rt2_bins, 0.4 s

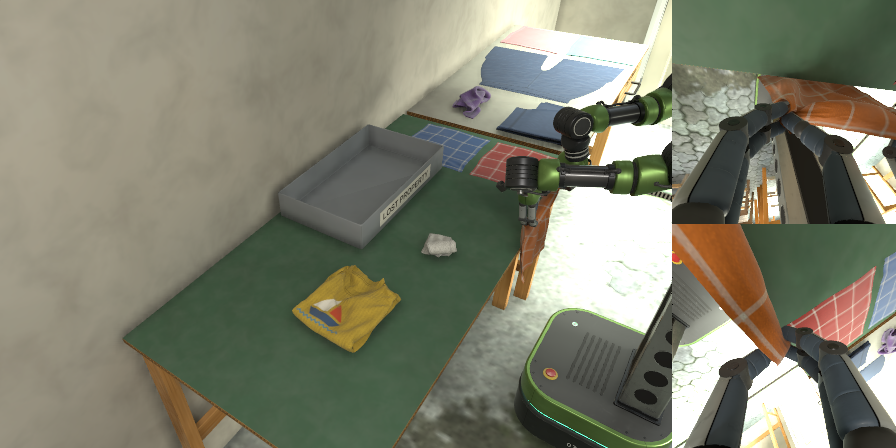R 317 6 112, 33 -34 -88, 87 -26 42, 0, tips 0 -4 146, 12 4 148, -12 4 147. L 317 214 113, -12 -21 -97, 11 -97 19, 0, tips 0 6 145, 12 -5 147, -12 -4 147. Base. Camera 50 1399 1004, 49 -61 -62, -80 -60 -4

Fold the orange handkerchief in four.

0 157 128 118 128 134 126 255 128 128 128 128 128 128 128 128 128 157 129 118 128 128 128 255 128 128 128 128 128 128 128 128 128 128 128 128
